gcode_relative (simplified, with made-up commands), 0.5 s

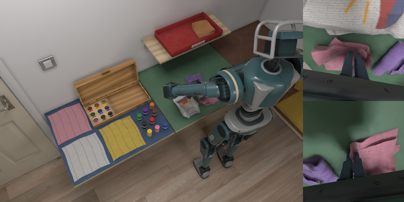R 334 38 17, 1 37 -93, -100 2 -1, 4. L 317 122 32, 11 -36 -92, 99 -3 13, 7. Base. Camera -501 871 1570, 50 -21 -84, -37 -93 2

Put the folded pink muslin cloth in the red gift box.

T1 G91 G1 X0.0 Y0.0 Z0.0 A0.0 B0.0 C0.0 S6.0
T2 G91 G1 X4.7 Y-0.4 Z-3.5 A0.0 B0.0 C0.0 S3.9
